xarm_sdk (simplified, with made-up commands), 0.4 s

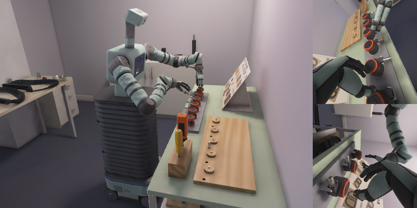R 432 22 120, 78 6 -62, 8 98 19, 30, tips 13 18 105, 20 61 106, 5 61 105. L 484 177 107, -8 13 -99, -49 86 15, 31, tips 13 -17 104, 20 -61 105, 5 -62 106. Base. Camera 676 -1412 661, -29 87 -40, 96 29 -5
right.set_servo_cartesian([431.9, 21.7, 120.0, 163.0, 49.6, 162.1])
right.set_gripper_position(320)
right.move_thumb(12.7, 17.9, 104.6)
right.move_index(20.2, 60.8, 105.7)
right.move_middle(5.2, 60.8, 105.4)
left.set_servo_cartesian([484.3, 176.7, 107.2, 171.3, -0.3, -150.3])
left.set_gripper_position(331)
left.move_thumb(12.9, -17.5, 104.5)
left.move_index(19.9, -61.3, 105.2)
left.move_middle(5.0, -61.7, 105.7)
base.move(0.0, 0.0, 0.0)

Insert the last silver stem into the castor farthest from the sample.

right.set_servo_cartesian([473.4, -86.3, 119.8, 154.1, 32.0, 141.4])
right.move_thumb(12.8, 17.8, 104.6)
right.move_index(20.3, 61.5, 105.4)
right.move_middle(5.2, 60.6, 105.4)
left.set_servo_cartesian([483.1, 197.0, 107.9, 170.8, -0.3, -150.3])
left.set_gripper_position(328)
left.move_thumb(13.0, -17.6, 104.5)
left.move_index(20.1, -61.7, 105.3)
left.move_middle(5.0, -61.8, 105.6)
base.move(-0.1, 0.0, 0.0)
